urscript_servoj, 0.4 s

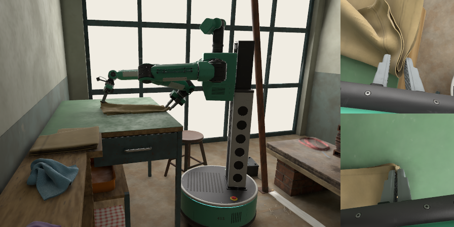R joints 80 6 -71 31 88 -66 -7, 872 -61 853, 26 42 -87, 47 -84 -26, 3. L joints 89 8 -116 139 -145 100 61, 375 -2 831, 66 -11 -74, -74 -29 -61, 24. Torso joints 551. Base. Camera 203 1714 1225, 9 -96 -25, -100 -10 1
servoj([1.3914, 0.1061, -1.2447, 0.5333, 1.5295, -1.1521, -0.1221]) # right
rq_move(249) # right
servoj([1.5542, 0.1330, -2.0211, 2.4276, -2.5235, 1.7434, 1.0649]) # left
rq_move(200) # left
set_torso([0.551])
set_base([0.000, 0.000, 0.0000])

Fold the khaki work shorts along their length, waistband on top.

servoj([1.4236, 0.1676, -1.3068, 0.7010, 1.5204, -1.1736, 0.0229]) # right
rq_move(250) # right
servoj([1.6112, 0.0127, -2.0627, 2.4516, -2.4600, 1.7637, 1.2105]) # left
set_base([0.000, 0.000, -0.0004])
